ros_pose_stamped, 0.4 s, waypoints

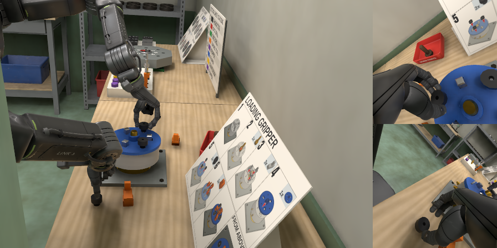R 413 -166 911, 0 1 -100, -17 99 1, 34, tips 13 16 104, 20 63 105, 5 63 105, -9 34 56, -18 33 50. L 520 49 982, -17 -6 -98, -94 -29 18, 24, tips 11 -20 105, 20 -57 105, 6 -57 105, -8 -34 56, -18 -33 50. Base. Camera 538 -916 1447, 10 90 -43, 99 -8 7
right_pose: {position: {x: 0.4130, y: -0.1664, z: 0.9108}, orientation: {x: -0.085, y: 0.996, z: 0.003, w: 0.001}}
right_gripper: {position: 0.0341}
right_thumb: {thumb_x: 0.0126, thumb_y: 0.0160, thumb_z: 0.1044}
right_index: {index_x: 0.0200, index_y: 0.0626, index_z: 0.1053}
right_middle: {middle_x: 0.0050, middle_y: 0.0627, middle_z: 0.1050}
right_ring: {ring_x: -0.0085, ring_y: 0.0335, ring_z: 0.0557}
right_little: {little_x: -0.0177, little_y: 0.0332, little_z: 0.0496}
left_pose: {position: {x: 0.5205, y: 0.0495, z: 0.9822}, orientation: {x: 0.802, y: -0.590, z: -0.051, w: 0.073}}
left_gripper: {position: 0.0244}
left_thumb: {thumb_x: 0.0107, thumb_y: -0.0199, thumb_z: 0.1050}
left_index: {index_x: 0.0204, index_y: -0.0568, index_z: 0.1053}
left_middle: {middle_x: 0.0056, middle_y: -0.0569, middle_z: 0.1054}
left_ring: {ring_x: -0.0083, ring_y: -0.0342, ring_z: 0.0556}
left_little: {little_x: -0.0176, little_y: -0.0328, little_z: 0.0498}
base: {forward: 0.0000, left: 0.0000, turn_left: 0.000}

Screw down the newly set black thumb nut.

right_pose: {position: {x: 0.4127, y: -0.1666, z: 0.9116}, orientation: {x: -0.085, y: 0.996, z: 0.003, w: 0.001}}
right_gripper: {position: 0.0350}
right_thumb: {thumb_x: 0.0131, thumb_y: 0.0156, thumb_z: 0.1043}
right_index: {index_x: 0.0199, index_y: 0.0624, index_z: 0.1052}
right_middle: {middle_x: 0.0050, middle_y: 0.0626, middle_z: 0.1053}
right_ring: {ring_x: -0.0086, ring_y: 0.0341, ring_z: 0.0551}
right_little: {little_x: -0.0179, little_y: 0.0332, little_z: 0.0494}
left_pose: {position: {x: 0.5185, y: 0.0496, z: 0.9822}, orientation: {x: 0.482, y: -0.872, z: -0.081, w: 0.041}}
left_gripper: {position: 0.0067}
left_thumb: {thumb_x: 0.0141, thumb_y: -0.0369, thumb_z: 0.1004}
left_index: {index_x: 0.0188, index_y: -0.0501, index_z: 0.1037}
left_middle: {middle_x: 0.0047, middle_y: -0.0501, middle_z: 0.1028}
left_ring: {ring_x: -0.0083, ring_y: -0.0342, ring_z: 0.0526}
left_little: {little_x: -0.0168, little_y: -0.0328, little_z: 0.0466}
base: {forward: 0.0000, left: -0.0001, turn_left: -0.001}
